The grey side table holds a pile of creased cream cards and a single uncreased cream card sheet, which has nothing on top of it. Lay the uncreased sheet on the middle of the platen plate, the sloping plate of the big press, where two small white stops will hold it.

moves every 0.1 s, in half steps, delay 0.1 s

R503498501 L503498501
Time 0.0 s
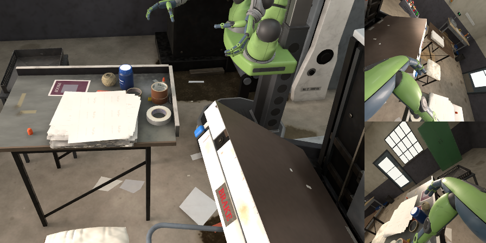C542 R474707694482539410402498518118t515472641i523610644m506610644e546607771 L544666562409539486470461587118t515527641i523390644m506390644e627599671

L477508501503510501500
L435524504506524498500
L395538502511538498500
L371548503509544496500
L362550505509546496500e488486309
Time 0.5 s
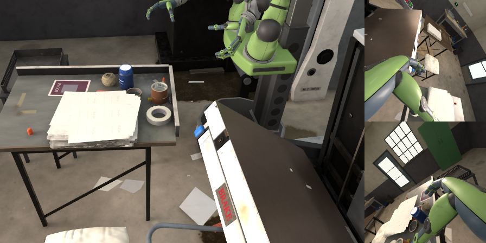C542 R474707694483539410402498518118t515472641i523610644m506610644e546607771 L534670563408540499480458589118t515527641i523390644m506390644e630597660

L360550508507544495500e467498317
L360550508504540495500e447508330
L360548511501538497500e436518340
L360548511498534497500
L361548513496532498500
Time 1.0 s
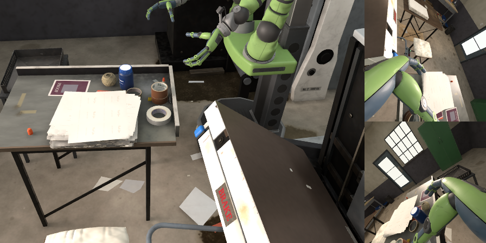C542 R474707694482540410402498518118t515472641i523610644m506610644e546607771 L506680565413543526505455589118t515527641i523390644m506390644e624596624

L362548515496530498500
L362548517494530499500
L363548519493528497500
L362550522492526498500e402564393
L363550523490524500500e403574397
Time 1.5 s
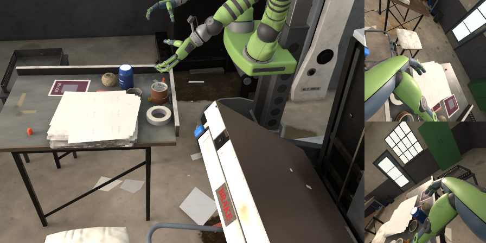C542 R474707694482540410402498518118t515472641i523610644m506610644e546607771 L479691569422546542522458588118t515527641i523390644m506390644e607604599

L363548526490522500500e400580406
L363548523488520501500
L363548523488520501500
L362548522487518502500
L361548520487516502500
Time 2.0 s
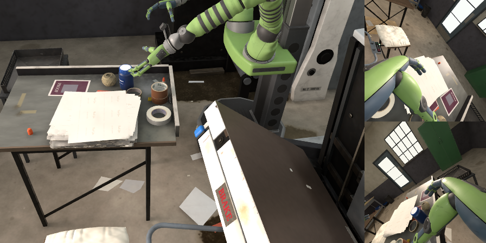C542 R474707694482540410402498518118t515472641i523610644m506610644e546607771 L452702574429550550536464586118t515527641i523390644m506390644e587619581

L362546517484514501500
R501498502 L361544513482512502500
L359542507482508505500
L359538502480506506500
L358534495480504509500
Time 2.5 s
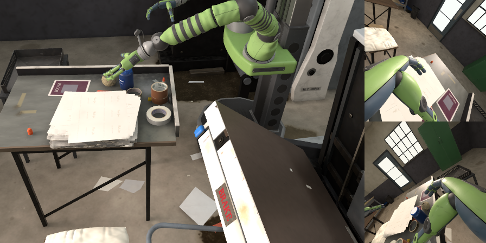C542 R474707694482540410402498518118t515472641i523610644m506610644e546607771 L425712577433554551544474586118t515527641i523390644m506390644e565637575

L358530488478502510500
L357528482479498512500
L357524479477494513500
L366520481477492516500
L381514482478490517500
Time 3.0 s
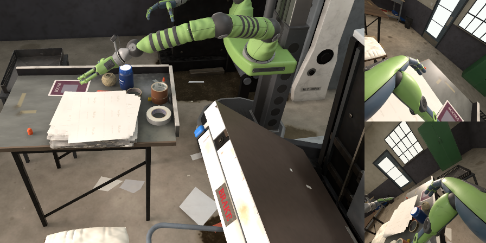C542 R474707694482540410402498518118t515472641i523610644m506610644e546607771 L397719574431557544546489588118t515527641i523390644m506390644e543660580

L393510486481490518500
L422506488486490515500
L451502492
L481498494495494506500
hold
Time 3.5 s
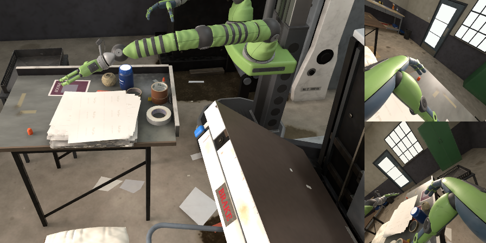C542 R474707694482540410402498518118t515472641i523610644m506610644e546607771 L379721571424555535542502591118t515527641i523390644m506390644e527681594

L502496499
hold
R501500502 L503498501
R501506502e496510498 L504504502e498514501
R503518501e497522499 L504516502e498526501
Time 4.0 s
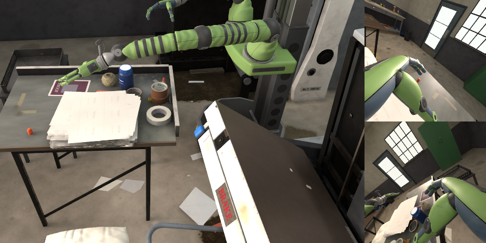C542 R474707694483540410402498518118t515472641i523610644m506610644e546607771 L378721571423554533541503591118t515527641i523390644m506390644e526682595

R503534501e499538498 L504534502e498542501
R503550501e496552498 L504550502e498556501
R501564502e489562495 L504562502e497564502
R501568502e485566493 L504568502e497568502
R501566502e487564495 L504564502e497566502
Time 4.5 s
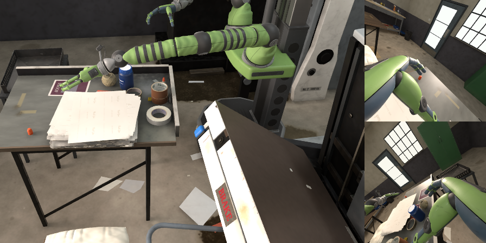C542 R474716694483540410402498518118t515472641i523610644m506610644e545614771 L378730571423554533541503591118t515527641i523390644m506390644e526689595

R503556501e494558499 L504556502e498562501
R503554501e497556499 L506552501e498560501
R503554501e499558498 L504552502e498560501
R501556502e499560498 L504554502e498562504
R501556502e500560500 L504554502e498562504
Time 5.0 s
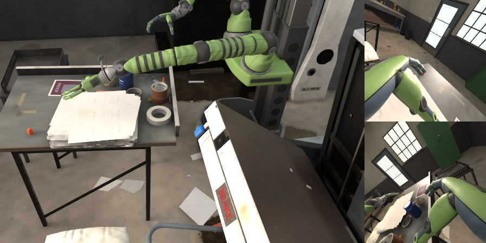C542 R474728694483540410402498518118t515472641i523610644m506610644e544625770 L378742571423554533541503591118t515527641i523390644m506390644e526701595

R501556502e500560500 L504556502e499564503
R503556501e497560499 L504556502e498564501
R503556501e497558499 L504556502e498564501
R503554501e497558499 L504554502e499562503
R501554502e499558498 L503552501e499560503
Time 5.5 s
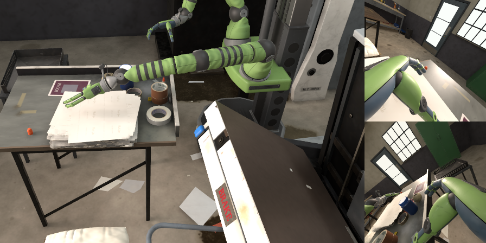C542 R474739694483540410402498518118t515472641i523610644m506610644e544637770 L378753571423554533541503591118t515527641i523390644m506390644e526712595

R501548502e504554502 L503546501e499558503
R501536502e511548505 L504536502e499550503
R501520502 L504520502
R503508501
hold
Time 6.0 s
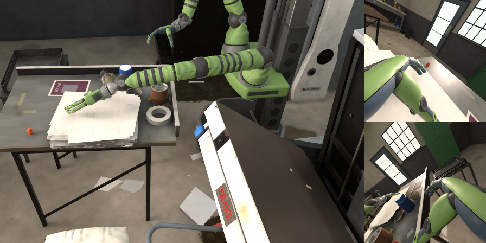C542 R474747694482539410402498518118t515472641i523610644m506610644e546647771 L378761571423554533541503591118t515527641i523390644m506390644e526722595

hold
hold
L499500503
L498502504
L496504508
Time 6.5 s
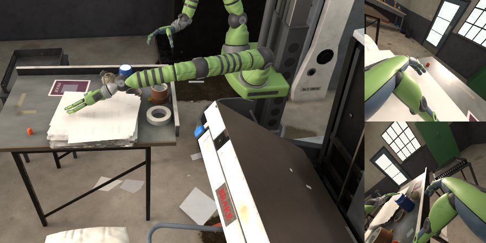C542 R474747694483540410402498518118t515472641i523610644m506610644e546647771 L378761571423554533541503591118t515527641i523390644m506390644e526723595

L496506508501502502500
L496504508
L495504506
L496508505
L499510506
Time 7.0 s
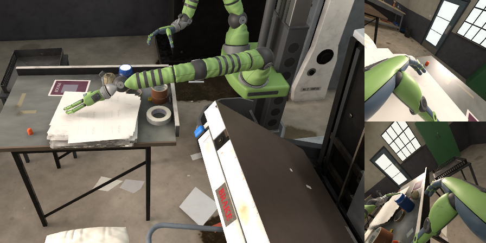C542 R474747694483540410402498518118t515472641i523610644m506610644e546647771 L377763572423554534542503591118t515527641i523390644m506390644e524726597

L502510503
L504512502
L503512501
L503514501
L503512501
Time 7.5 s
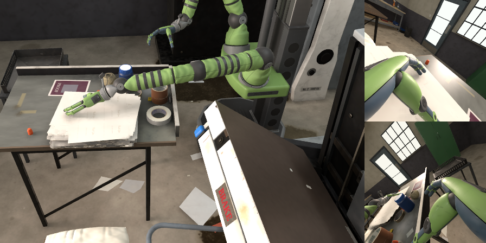C542 R474747694483540410402498518118t515472641i523610644m506610644e546647771 L376765572423554534542503591118t515527641i523390644m506390644e524729599

L504512502
L504498502
hold
Lm497499500
hold
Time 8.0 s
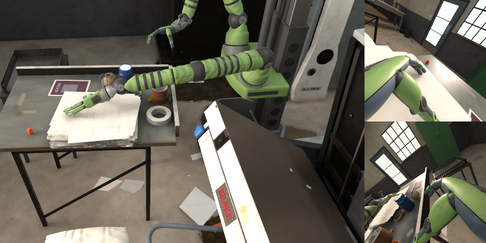C542 R474747694483540410402498518118t515472641i523610644m506610644e546647771 L376766572423554534542503591118t515527641i523390644m507390643e523730599

hold
hold
L512496504m498500501
L521498503
L534498501500500500500
L545502498
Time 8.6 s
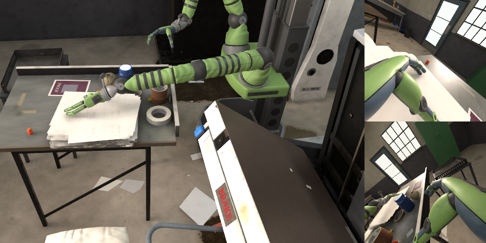C542 R474747694483540410402498518118t515472641i523610644m506610644e546647771 L377766572423553534542503591118t515528641i523390644m506389644e524727597

L557502498
L563504496
L568502497
L568502497m499501500
L568502500
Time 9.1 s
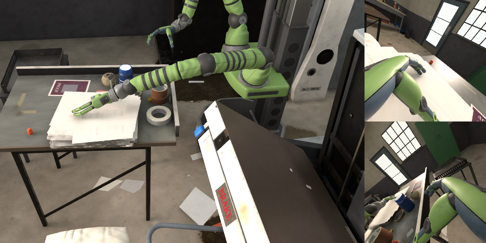C542 R474747694483539410402498518118t515472641i523610644m506610644e546647771 L387766571422553534542504591118t515528641i523390644m506388644e532713588

L565500499
L558500499m498502500
L549498500
L534488501m498502499
L523474501504500499500t500497501i500503500m499504500
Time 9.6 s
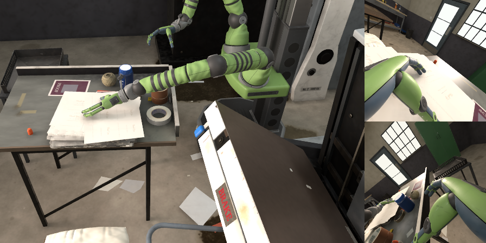C542 R474747694483540410402498518118t515472641i523610644m506610644e546647771 L399766571422553534542504591118t515528641i523390644m506389644e543707577

L533444499513492494500t500492502i500508500m500509500
L552418494522486490500t500489501i500512500m501513500
L571410490529478485500t500490503i500512500m501512500
L576422484532474483500t500488501i500512500m500512500e549388525
L576440480532470480500t500486501i500512500m500512500e545410520
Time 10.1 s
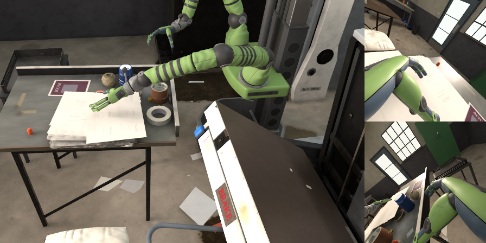C542 R474747694483540410402498518118t515472641i523610644m506610644e546647771 L407755570422553534535492593096t515515644i523404644m506405644e549694577

L571450476533468477500i500512500m500512500
L567460474532468476500t500496500i500512500m500512500
L562464474531468474500i500512500m500512500
L561472475531468474500t500495499i500512500m500512500
L560476474528466474500t500493501i500511500m500511500
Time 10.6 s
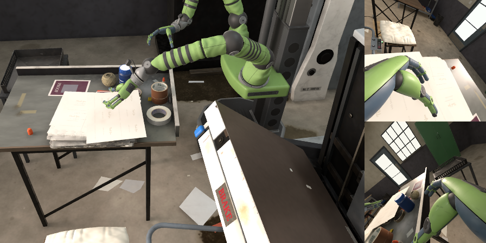C542 R474747694483540410402498518118t515472641i523610644m506610644e546647771 L420746564424558529512468594064t515504645i523424644m506425644e557679580

L560482474528466474500t500489501i500505500m500505500
L560484474528466474500t500489501i500503500m500503500
L562490474529466475500t500488501
L563494476531466474500t500498501i500504500m500502500
L563500476530468477500t500491501i499508498m500504499
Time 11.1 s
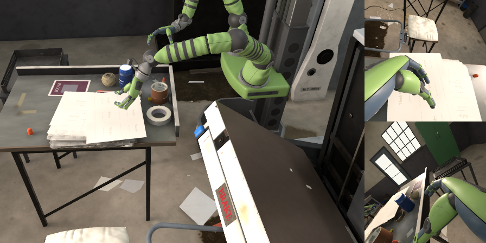C542 R474747694483540410402498518118t515472641i523610644m506610644e546647771 L432744558428565524483450585040t515488646i523433644m506433644e562676579

L565502475530468477500t499500500i500501500m500499500
L567508474530468477500t500493500i500501499m500501499
L568510475533466477500t500500499i501496501m500498501
L568514475533466477500
L570520474533468477500i500497501
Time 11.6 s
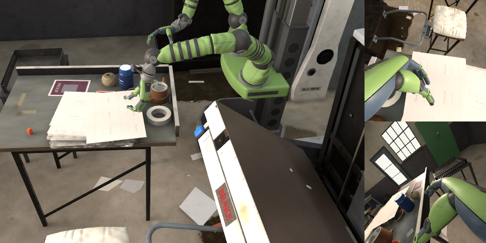C542 R474747694483540410402498518118t515472641i523610644m506610644e546647771 L445745553433571523457439566034t515483647i523436643m506434644e565676577

L570524474531468479500
L570530474531468479500
L571534476531468479500
L566536476531468479500
L549528483523478484500
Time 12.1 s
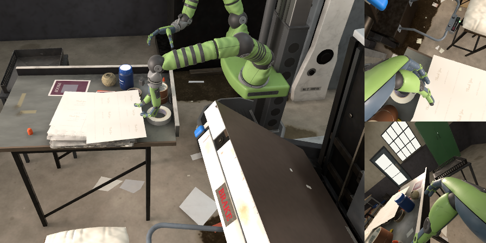C542 R474747694483540410402498518118t515472641i523610644m506610644e546647771 L459751548439575524436435540035t515483647i523434644m506434644e567678573

hold
hold
L504498502
hold
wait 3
L504496502
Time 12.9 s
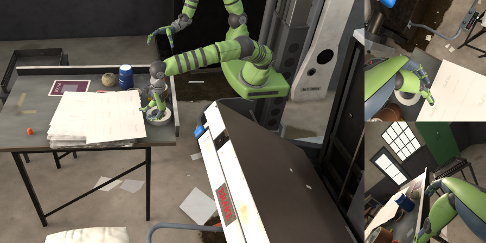C542 R474747694483540410402498518118t515472641i523610644m506610644e546647771 L463754547441576526430435530035t515483647i523434644m506434644e568680571

hold
hold
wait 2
L497522502499498498500
L491548501
L486570500498498497500
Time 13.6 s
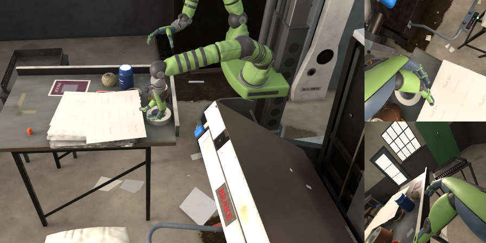C542 R474747694483540410402498518118t515472641i523610644m506610644e546647771 L464755547441576526430435530035t515483647i523434644m506434644e568680571

L484574499t500501500i500501500m500501500
L483558497501498504500
L482536495503496512500t500499500
L480516492505492518500t500499500i500501500m500501500
L480504492507490522500t500498500i500502500m500502500
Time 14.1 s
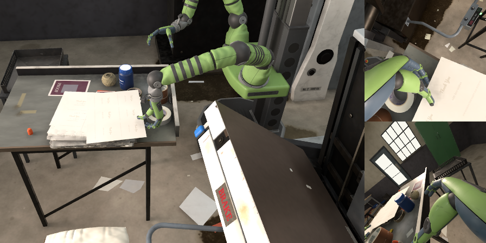C542 R474747694483540410402498518118t515472641i523610644m506610644e546647771 L460767546440576525430435529034t515484647i523435644m506434644e565686569

L480502492509488523500t500496500i500503499m500502499
L483502492509488523500t500498500i500502500m500503500
L491502494508492526500t500495500i500505500m500505500
L501498494509494528500t500495500m500505500
L511498495510498529500t500495500i500505500m500505500
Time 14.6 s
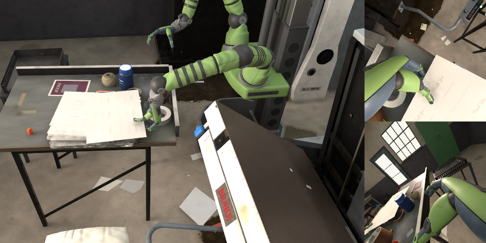C542 R474747694483540410402498518118t515472641i523610644m506610644e546647771 L456768544428565524439424521026t515480647i523438644m506439644e568687566

L517498496510500529500t500495500i500505500m500505500
L517502496509500528500t500495500i500505500m500505500e555512467
L515502497507500524500t500495500i500505500m500505500e551518468
L511498498506500520500t500496500i500505500m500505500e546524468
L509496499505500518500t500496499i500505500m500505500e540522473
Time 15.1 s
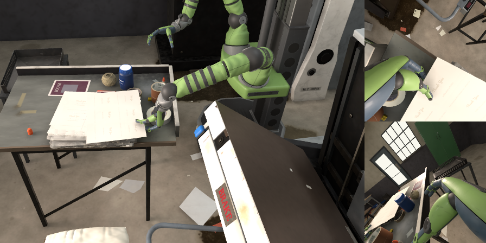C542 R474747694483540410402498518118t515472641i523610644m506610644e546647771 L457768543417549527454413515010t515471647i523447644m506447644e579688560

L506492501i500505500m500505500e529520478
L504492502503500508500t500496499i500505500m500505500e519516485
Lt499499500i500501500m500501500
Lt500493500i499504498m500501499
Lt500487499i498508495m500503497
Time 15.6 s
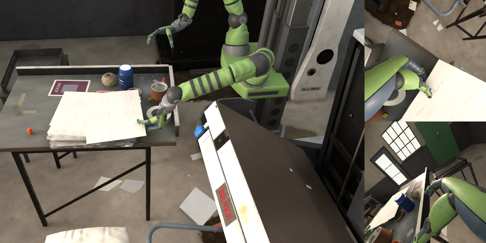C542 R474747694483540410402498518118t515472641i523610644m506610644e546647771 L458767543413541528461409513000t515467646i524452645m506453645e584691556

Lt501482498i497510494m500505496
hold
Li498510496m499507497
L503474501
L503432501t502484498i498511495
